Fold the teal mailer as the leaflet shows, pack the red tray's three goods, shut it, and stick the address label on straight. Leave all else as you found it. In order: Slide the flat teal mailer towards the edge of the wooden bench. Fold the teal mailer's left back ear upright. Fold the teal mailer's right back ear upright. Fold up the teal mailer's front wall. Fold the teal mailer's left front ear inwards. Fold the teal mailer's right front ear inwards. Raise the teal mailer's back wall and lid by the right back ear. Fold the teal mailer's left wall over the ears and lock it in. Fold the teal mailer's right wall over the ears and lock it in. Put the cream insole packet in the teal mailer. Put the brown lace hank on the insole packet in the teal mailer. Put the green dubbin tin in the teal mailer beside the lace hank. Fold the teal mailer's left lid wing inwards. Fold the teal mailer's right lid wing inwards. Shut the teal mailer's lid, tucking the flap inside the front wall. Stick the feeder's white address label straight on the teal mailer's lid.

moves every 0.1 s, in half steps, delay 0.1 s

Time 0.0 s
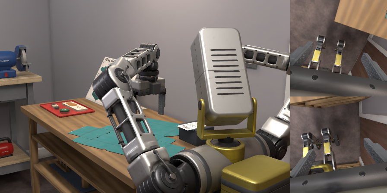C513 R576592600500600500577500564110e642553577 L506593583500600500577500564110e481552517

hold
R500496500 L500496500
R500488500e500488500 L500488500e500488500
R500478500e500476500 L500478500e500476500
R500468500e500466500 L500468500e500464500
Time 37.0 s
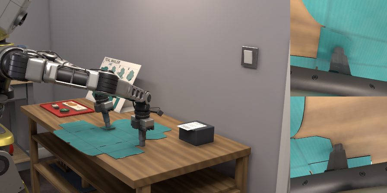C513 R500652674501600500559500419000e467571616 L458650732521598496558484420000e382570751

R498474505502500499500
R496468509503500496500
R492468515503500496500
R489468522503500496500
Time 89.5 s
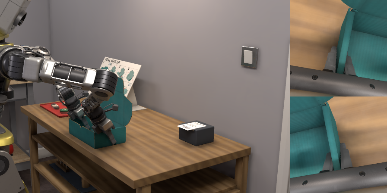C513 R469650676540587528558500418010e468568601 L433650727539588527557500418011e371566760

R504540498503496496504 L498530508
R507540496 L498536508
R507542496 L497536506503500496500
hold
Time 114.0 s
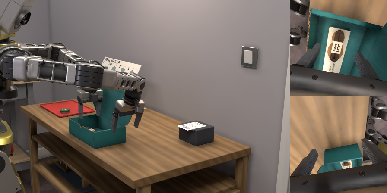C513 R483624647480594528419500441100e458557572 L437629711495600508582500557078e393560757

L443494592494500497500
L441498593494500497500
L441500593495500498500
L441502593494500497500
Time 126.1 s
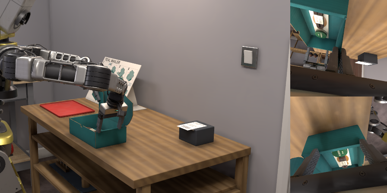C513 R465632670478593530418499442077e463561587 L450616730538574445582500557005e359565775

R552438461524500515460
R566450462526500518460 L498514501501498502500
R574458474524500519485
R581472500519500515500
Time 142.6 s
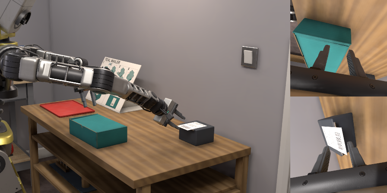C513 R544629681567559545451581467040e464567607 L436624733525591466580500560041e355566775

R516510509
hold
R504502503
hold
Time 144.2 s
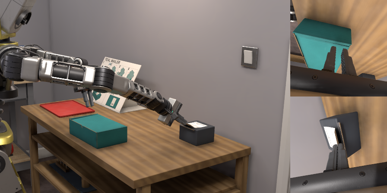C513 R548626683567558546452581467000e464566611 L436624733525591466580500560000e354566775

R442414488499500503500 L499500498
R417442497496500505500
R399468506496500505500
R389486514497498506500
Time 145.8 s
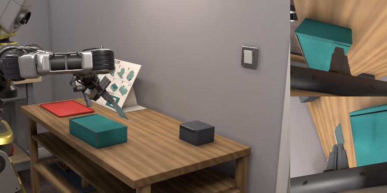C513 R464608692556572541442570457000e465549607 L436624733526591466580500560000e354566775

R435500510
R477500503
hold
hold
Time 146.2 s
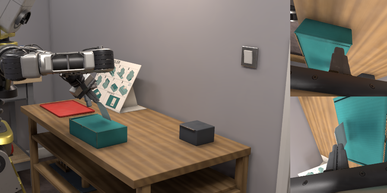C513 R450607694553574540441567455000e464550617 L435624733526591466580500560000e354566775

R504518503
R504534503 L504500495
R492540493 L523502472
R476536481 L544506447
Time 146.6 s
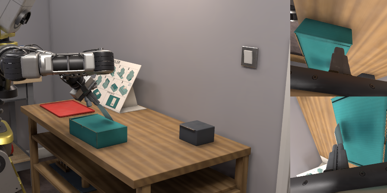C513 R450611694553575540441567455000e464552617 L436624733526591466580500560000e354566775

R473538478 L553508433
R477538483e498522508 L554506431
R482536487e495520512 L554506432
R487536489 L554506432
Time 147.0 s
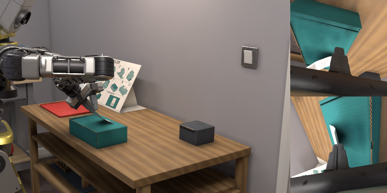C513 R446618691553575540441567455000e463558618 L445625722525591466580500560000e368569771

R492538493 L554506431
R494536497 L549510435
R496522497 L531522461
L511534487
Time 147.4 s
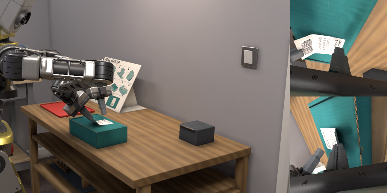C513 R443627689553574540441567455000e463563619 L457627705525591466580500560000e383571762

L500532500
L500524500
L500514500
hold
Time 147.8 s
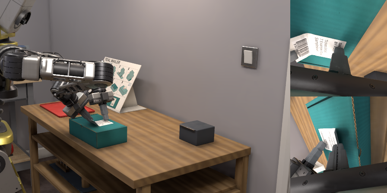C513 R443628689553574540441567455000e463563619 L459633704525591466580500560000e384574760

hold
R500500500500500500516
hold
hold
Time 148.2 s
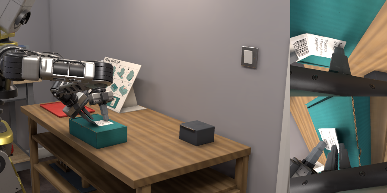C513 R443628689553574540441567455005e463563619 L459633703526591466580500560000e384574761

hold
R485498490
R461494469
R456510451503500496484
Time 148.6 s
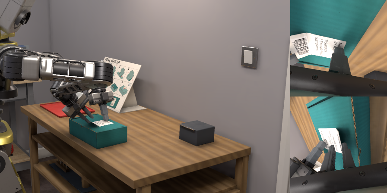C513 R443628688554574540441567455016e463563619 L459633703526591466580500560000e384574761

R476540443505502493500e498526496
R500558457505502493500e498504510
R516552487503500496500e497484524
R517534507e497480524 L490510494e498500501
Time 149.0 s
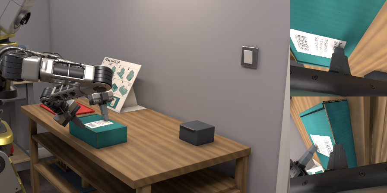C513 R436634677557571542443570458000e462567620 L459633703526591466580500560000e384574761

R510516506e498490513 L473512480e492498506
R504504503 L458512468
L451512463
L451512463497502504500
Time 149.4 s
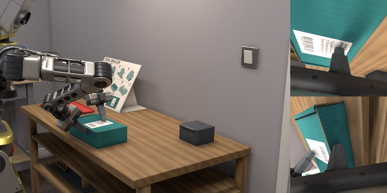C513 R438638678557571543444571457000e461565624 L456633702527590467579499561000e383573762

L450512461
L447512460
R504500503 L450512461
L462512471
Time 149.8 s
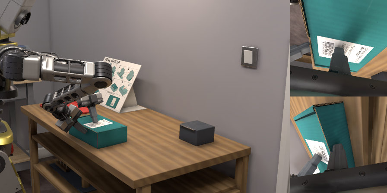C513 R438639678557571542443571457000e461565624 L446633694527590467579498561000e381574763

L474512482
hold
hold
hold
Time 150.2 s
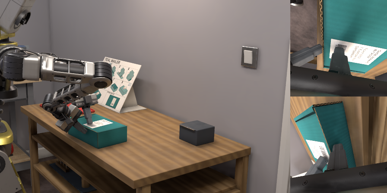C513 R438639678557571542444571457000e461565623 L441633690527590466580499560000e380575763

R509482479 L495478498
R520462457501500502540e516450458 L491448505501502502540
R542458443499500512540 L486442542504504498540
R564464441498500522540 L469464582507506496540
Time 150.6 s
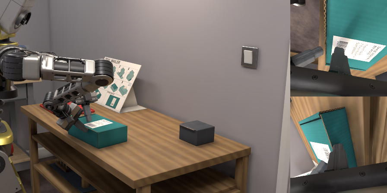C513 R440635674556571543443571458012e463560619 L441628691526591466580500560006e380573764

R575466442498500526520e496434323 L463474604508506494523e412468547
R574464442499500528500e472462313 L461476605508506494500e408468540
R575464442499500528500e452482326 L462476602508506494500e405466535
R576464443501500527500e440494355 L462476602508508494500e405472526
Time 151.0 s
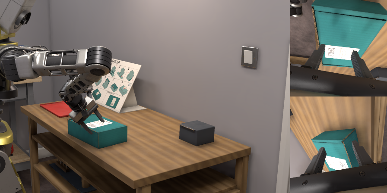C513 R455627661543580542432559457060e462546585 L433621710528591470582493556060e363566773

R577464445501500527500e440504387 L463476604508508494500
R576464443500500525500e446512416 L463476604509506495500
R575464442498500526500e456518435 L463476604509506495500
R575464442499500528500 L463476604508506494500
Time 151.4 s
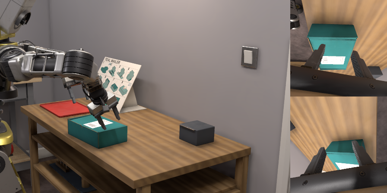C513 R471619649527587542421545457060e450546559 L425616732532591474584486552060e343561777

R574466442499500528500 L461478605508508494500
R567466448500500525500 L463480597509506495500
R542476468500498516500 L478486561505504497500
hold
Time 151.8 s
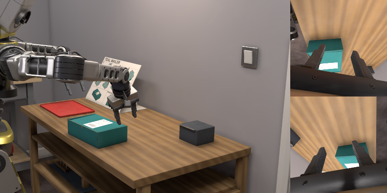C513 R487611637510590542414528458060e446547553 L417611754535591478586479546060e327556776

hold
L500500500
hold
L500500500
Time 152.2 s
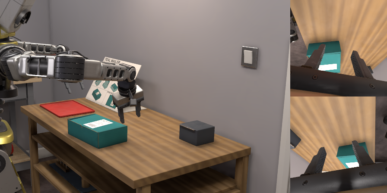C513 R489610636507591542414526457060e446547554 L416610757535591478586478545060e325556776

hold
hold
hold
hold
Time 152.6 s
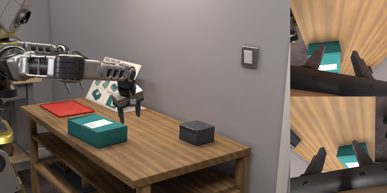C513 R489610636507591541414526457060e446547554 L416610757535591478586478546060e325556776

hold
hold
hold
hold
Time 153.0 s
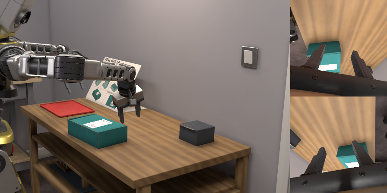C513 R489610636507591541414526457060e446547554 L416610757535591478586478546060e325556776

done
